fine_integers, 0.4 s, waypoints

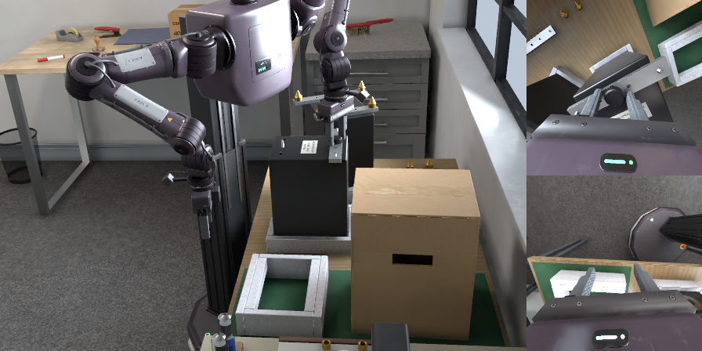R 180 -369 890, 0 1 -100, -63 77 0, 70. L 333 33 1028, -1 0 -100, -7 -100 0, 46. Base. Camera 1279 -1405 1790, -58 68 -45, 78 62 -7
18004,-36916,88999,-10536,29542,72,7012,33253,3349,102759,31393,-1105,-124,4560,0,0,0

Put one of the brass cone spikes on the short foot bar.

18009,-36929,88981,-10536,29543,70,7012,33368,4157,103615,31333,-738,-108,4560,-4,-28,3
